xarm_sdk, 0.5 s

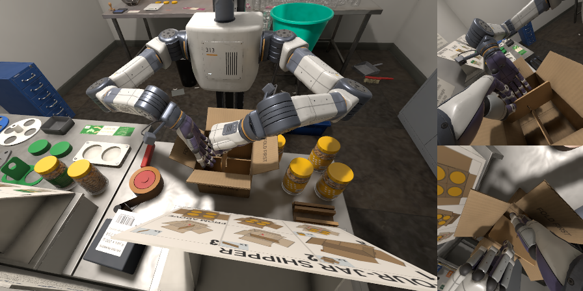R 521 50 195, 0 99 -14, 0 -14 -99, 30, tips 55 104 75, 27 143 97, 4 153 102, -17 145 98, -40 123 85. L 527 58 192, -15 -9 -98, 5 99 -10, 0, tips 15 -40 124, 23 -54 125, 7 -53 125, -10 -43 56, -22 -41 51. Base. Camera 883 122 635, -63 -14 -76, -16 99 -5
right.set_servo_cartesian([521.2, 50.0, 195.5, -98.0, 0.2, 0.1])
right.set_gripper_position(262)
right.move_thumb(55.0, 103.8, 74.5)
right.move_index(26.8, 143.4, 96.7)
right.move_middle(4.1, 153.5, 102.0)
right.move_ring(-17.5, 144.6, 97.8)
right.move_little(-39.9, 123.2, 85.2)
left.set_servo_cartesian([526.6, 58.1, 192.2, -174.0, -8.0, 176.3])
left.set_gripper_position(0)
left.move_thumb(15.1, -39.8, 123.9)
left.move_index(22.9, -53.7, 125.3)
left.move_middle(6.7, -52.7, 125.2)
left.move_ring(-9.8, -43.0, 55.6)
left.move_little(-21.6, -41.4, 50.8)
base.move(0.0, 0.0, 0.0)

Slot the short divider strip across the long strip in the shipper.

right.set_servo_cartesian([521.0, 50.0, 195.2, -98.0, 0.2, 0.1])
right.move_index(26.8, 143.7, 95.9)
right.move_middle(4.4, 152.7, 102.4)
right.move_ring(-17.4, 144.7, 97.7)
right.move_little(-39.9, 122.5, 85.8)
left.set_servo_cartesian([526.4, 58.1, 157.4, -174.0, -8.0, 176.3])
left.set_gripper_position(1)
left.move_thumb(17.1, -51.9, 119.7)
left.move_index(21.7, -47.6, 123.0)
left.move_middle(5.9, -46.0, 121.9)
left.move_ring(-10.0, -42.4, 56.1)
left.move_little(-21.2, -41.0, 51.7)
